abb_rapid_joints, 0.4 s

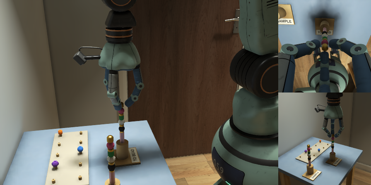R joints 7 -5 118 1 56 121, 343 -43 166, 0 0 -100, -62 -78 0, 19, tips 0 -18 146, 16 9 146, -15 8 147. Torso joints 165. Camera 515 535 434, -33 -87 -38, -93 36 0
MoveAbsJ [7.1,-5.3,118.4,1.3,55.6,121.0], vmax, fine, tool0;
g_MoveTo 19.4;
Set_thumb [0.0,-17.7,146.4];
Set_index [16.0,8.7,146.4];
Set_middle [-14.9,8.5,146.6];
Set_torso [164.9];

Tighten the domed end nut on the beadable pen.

MoveAbsJ [7.0,-5.3,118.3,1.2,55.7,72.1], vmax, fine, tool0;
g_MoveTo 19.5;
Set_thumb [0.0,-17.2,146.4];
Set_index [16.2,8.7,146.3];
Set_middle [-14.3,8.3,146.5];
